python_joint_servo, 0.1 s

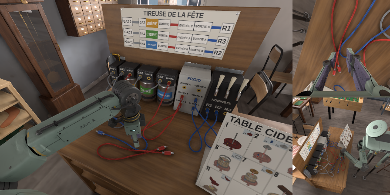R joints -104 94 75 134 -105 -95 29, 501 188 87, 3 -6 -100, 87 50 0, 30. Torso joints 602. Base. Camera 235 33 563, 72 30 -63, 38 -92 0
arm.servo_j([-1.820, 1.634, 1.305, 2.334, -1.840, -1.657, 0.509])
arm.gripper.move(0.030)
torso.move(0.602)
base.move(0.000, 0.000, 0.000)

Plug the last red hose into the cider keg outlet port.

arm.servo_j([-1.706, 1.621, 1.294, 2.384, -1.875, -1.599, 0.413])
